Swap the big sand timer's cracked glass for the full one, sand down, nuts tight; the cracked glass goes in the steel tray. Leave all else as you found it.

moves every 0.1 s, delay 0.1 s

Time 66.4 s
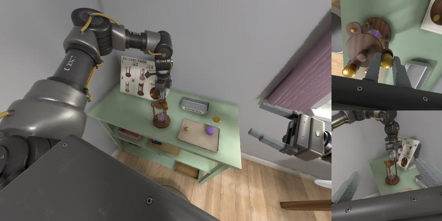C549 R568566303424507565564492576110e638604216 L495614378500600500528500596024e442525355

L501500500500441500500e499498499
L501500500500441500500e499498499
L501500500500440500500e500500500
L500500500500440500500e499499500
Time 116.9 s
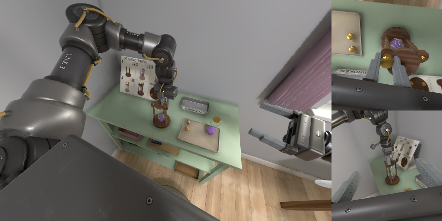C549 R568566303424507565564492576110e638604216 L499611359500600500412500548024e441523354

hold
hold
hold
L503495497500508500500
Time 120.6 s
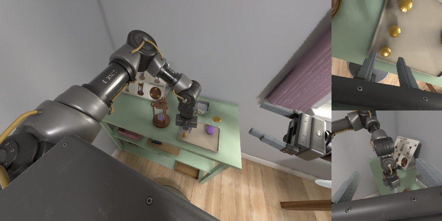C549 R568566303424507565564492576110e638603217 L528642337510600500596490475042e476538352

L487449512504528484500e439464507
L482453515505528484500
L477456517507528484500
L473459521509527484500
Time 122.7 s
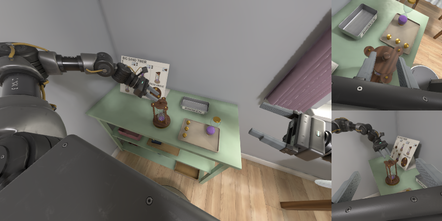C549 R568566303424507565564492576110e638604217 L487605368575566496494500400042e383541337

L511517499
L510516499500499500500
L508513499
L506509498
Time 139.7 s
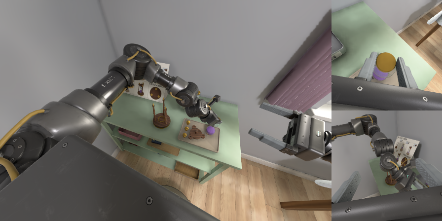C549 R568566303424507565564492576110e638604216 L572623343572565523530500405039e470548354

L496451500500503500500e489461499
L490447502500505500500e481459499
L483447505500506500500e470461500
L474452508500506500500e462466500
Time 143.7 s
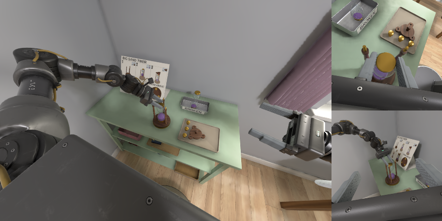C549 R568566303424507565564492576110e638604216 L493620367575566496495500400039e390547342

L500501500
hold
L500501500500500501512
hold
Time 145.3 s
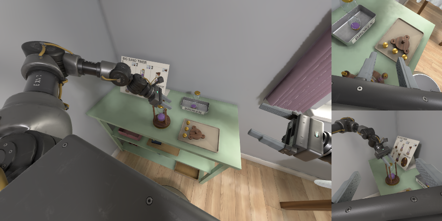C549 R568567303424507565564492576110e638604216 L508613359574567504506500400040e399544348

L542522476500491499500e552513520
L541524476500491500500e554517517
L540527477500491500500e554524515
L538530478500491500500e556528509
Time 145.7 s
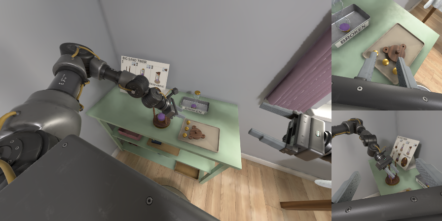C549 R568566303424507565564492576110e638604216 L526622349573567514519500402040e419549356

L534533480501491500500e553532505
L529533484501492499500e545533500
L522534488500493499500
L513532493500494500500
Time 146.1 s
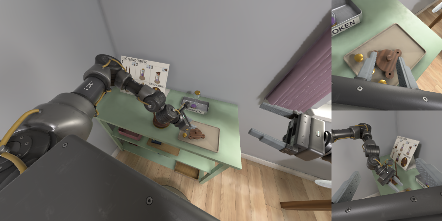C549 R568566303424507565564492576110e638604216 L540634341571566523531500405040e440561358

L506524496500495500500
L502512499
L500503500
hold
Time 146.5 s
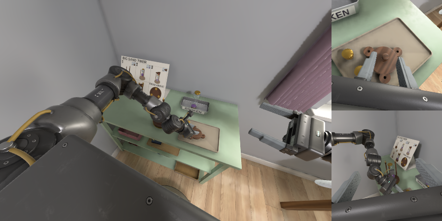C549 R568566303424507565564492576110e638604216 L544644339570566528537500407040e446570357

hold
L504508502
L508516503
L510519504
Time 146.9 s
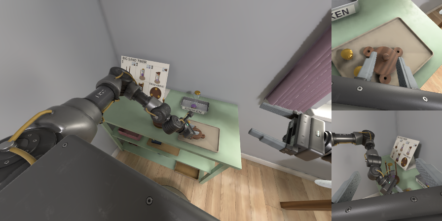C549 R568566303424507565564492576110e638604217 L545646340570566528537500407040e446571357

L509517504
L507514503
L505511501
L503506501
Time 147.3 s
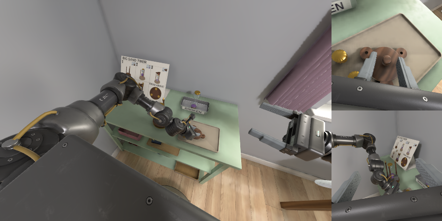C549 R568566303424507565564492576110e638604216 L548653341570566528537500407040e449577355

L501502501
hold
L500499500500500500460
hold
L500500500
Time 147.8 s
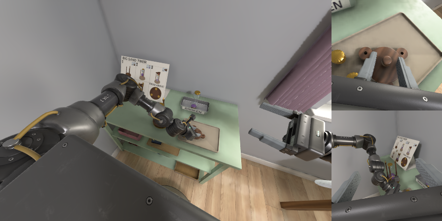C549 R568566303424507565564492576110e638604216 L549654341570566528537500407040e450578354

hold
hold
hold
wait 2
L500485500500501500500e500486504
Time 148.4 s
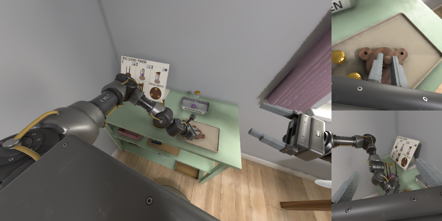C549 R568566303424507565564492576110e638604216 L549654341570566528537500407016e450578354

L499468500e499473507
L495453502501503500500e492460510
L489448503500506500500e483455509
L481448507500507500500e472454507
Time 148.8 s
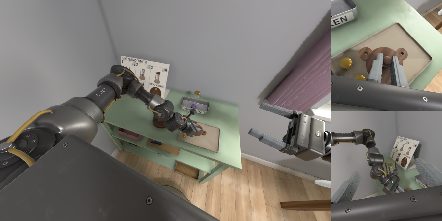C549 R568566303424507565564492576110e638604216 L547641341571566526534500406016e449569357

L474451511500507500500e463455504
L468455514500507500500
L464459515500508500500
L460463516500508500500
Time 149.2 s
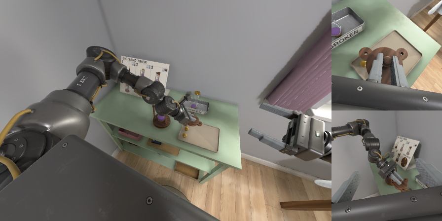C549 R568566303424507565564492576110e638604216 L536622346573566519525500403016e435551358

L458465517500507500500
L456469518500507500500
L454472519499507500500e445483478
L452475520499508500500
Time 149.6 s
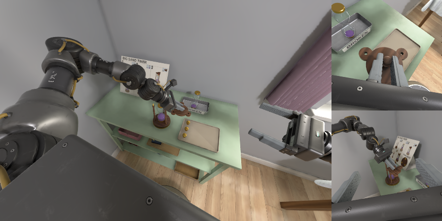C549 R568566303424507565564492576110e638604216 L519608353574566511515500401016e411542353

L452477521500508500500
L450482521500507500500
L450487521500507500500
L453495520500507500500
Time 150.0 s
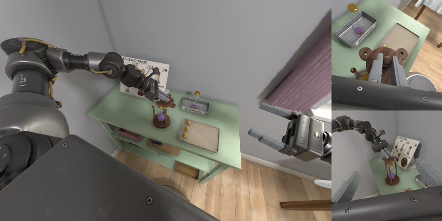C549 R568567303424507565564492576110e638604216 L499600361575566503505500400016e391539342

L458503518500506500500
L469513514500505500500
L481519508500504500500
L492515503
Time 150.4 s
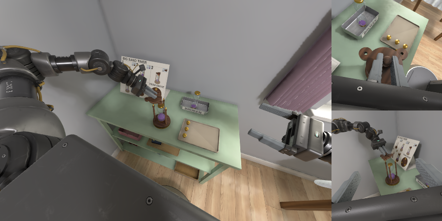C549 R568567303424507565564492576110e638604216 L484603367575566497496500400016e380542335

L498506501
hold
hold
hold
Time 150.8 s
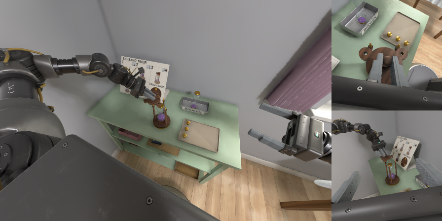C549 R568567303424507565564492576110e638604216 L483605368575566496495500400016e380544335

L509501500
L519503499e514494511
L524505499e519495514
L522506499
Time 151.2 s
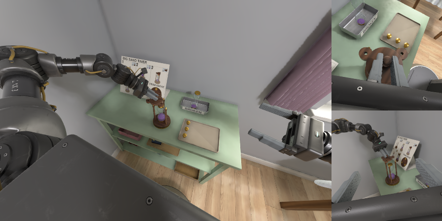C549 R568566303424507565564492576110e638604216 L488606367575566496495500400016e383543337

L514507499
L506507499
hold
L500501500
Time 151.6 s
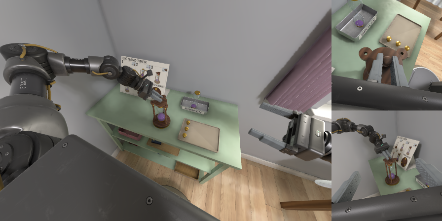C549 R568566303424507565564492576110e638604216 L493609367575566496495500400016e387543340

hold
hold
hold
L500500500
L500502500
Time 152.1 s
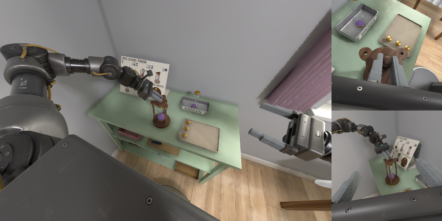C549 R568566303424507565564492576110e638604216 L493609367575566497495500400016e387543341

L500505500
L500507500
L500509500
L500509500
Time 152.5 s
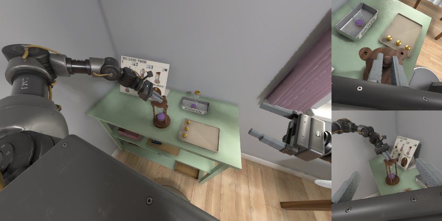C549 R568566303424507565564492576110e638604216 L493610367575566496495500400016e388543341

L500507500
L500505500
hold
hold
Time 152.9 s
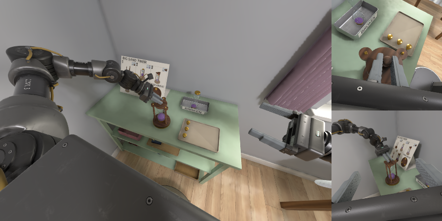C549 R568566303424507565564492576110e638604216 L493614367575566497495500400016e388545341

hold
L500499499
L499498499
L499499499
L500501500
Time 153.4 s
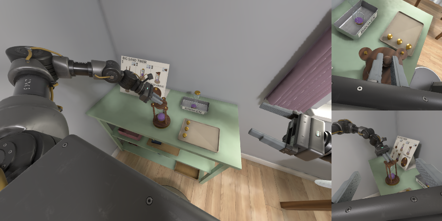C549 R568566303424507565564492576110e638604216 L493613367575566497496500400016e388545341

hold
L500501500
L500501500
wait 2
L500499500
L501498500
L501499500
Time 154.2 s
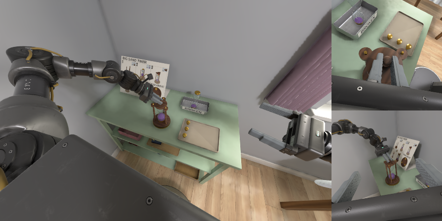C549 R568566303424507565564492576110e638604216 L493614367575566496495500400016e388545341

L501501500
L500502500
hold
hold
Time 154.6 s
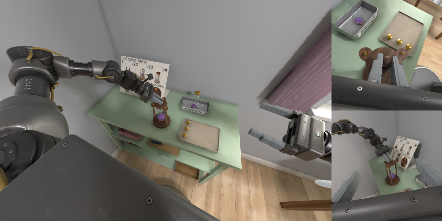C549 R568566303424507565564492576110e638604217 L493614367575566496495500400016e388545341

L499499500
L499498500
L499499500
L500501500
hold
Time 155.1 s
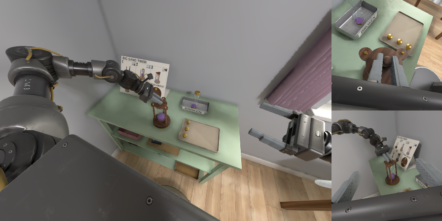C549 R568566303424507565564492576110e638604216 L493613367575566496495500400016e388545341

hold
L501499500
L501498500
L501499500
L500501500
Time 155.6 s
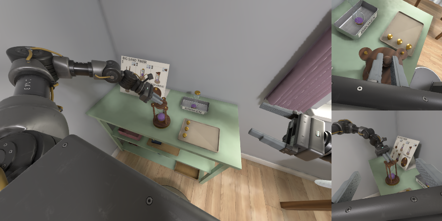C549 R568566303424507565564492576110e638604216 L493613367575566496495500400016e388545341

L500502500
hold
hold
hold
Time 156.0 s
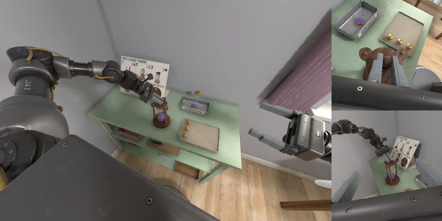C549 R568566303424507565564492576110e638604217 L493614367575566497495500400016e388545341

L500499500
L499498499
L499499499
L500501500
L500502500
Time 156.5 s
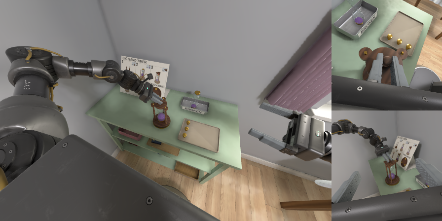C549 R568566303424507565564492576110e638604216 L493613367575566496495500400016e388545341

hold
hold
L500501500500500500524
hold
hold
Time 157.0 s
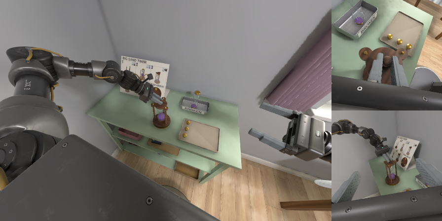C549 R568566303424507565564492576110e638604216 L493614367575566496495500400022e388545341

hold
hold
hold
L498494500
L494483500
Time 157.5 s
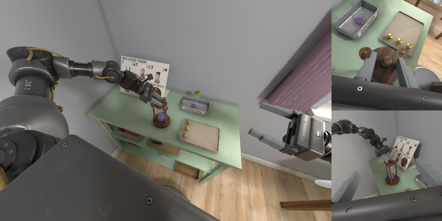C549 R568566303424507565564492576110e638604216 L493614367575566496495500400040e388545341

L497479497498498502500
L505484491495495506500
L519492483492491510500e521480512
L531497476488487514500
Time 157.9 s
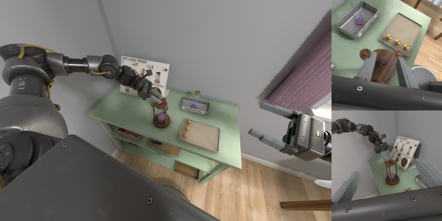C549 R568566303424507565564492576110e638604217 L493608366573568497499497400040e388542341

L538503471486483517500
L541507469486481518500
L540513468487480518500
L538519469488479518500e583479518
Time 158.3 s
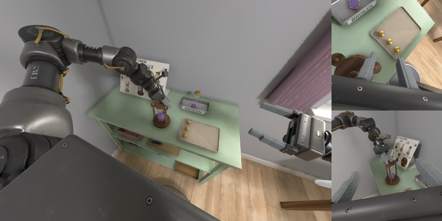C549 R568566303424507565564492576110e638604217 L506608355557582497523481404040e407532350

L535526471490477518500e585488513
L532532474491476518500e585497507
L528539477492476518500e582507502
L522544481494476518500e577516497
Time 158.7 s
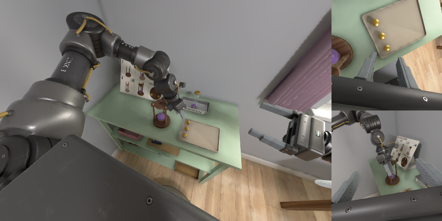C549 R568566303424507565564492576110e638604217 L521618343536593499556478420040e441528356

L515547486496477517500e568522493
L509547490497478516500
L504542494498480514500
L500537497500482512500
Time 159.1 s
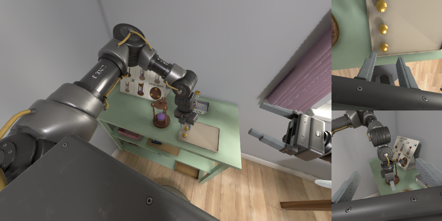C549 R568566303424507565564492576110e638604217 L528637337512599499582489444040e469536353

L499526499501488508500
hold
L499503500
L499500500500500500500
